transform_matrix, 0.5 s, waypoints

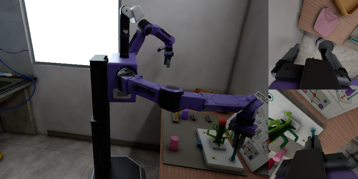R 585 -478 127, 0 0 -100, 62 -78 0, 11. L 428 402 292, 0 0 -100, 0 -100 0, 94. Base. Camera 71 -1102 639, 4 93 -37, 100 -3 3
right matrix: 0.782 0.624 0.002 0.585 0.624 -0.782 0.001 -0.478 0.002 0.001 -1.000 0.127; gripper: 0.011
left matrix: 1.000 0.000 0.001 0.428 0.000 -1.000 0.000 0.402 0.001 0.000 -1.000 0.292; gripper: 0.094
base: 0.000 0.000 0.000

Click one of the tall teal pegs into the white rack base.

right matrix: 0.782 0.624 0.002 0.585 0.624 -0.782 0.001 -0.478 0.002 0.001 -1.000 0.115; gripper: 0.000
left matrix: 1.000 0.000 0.001 0.428 0.000 -1.000 0.000 0.402 0.001 0.000 -1.000 0.291
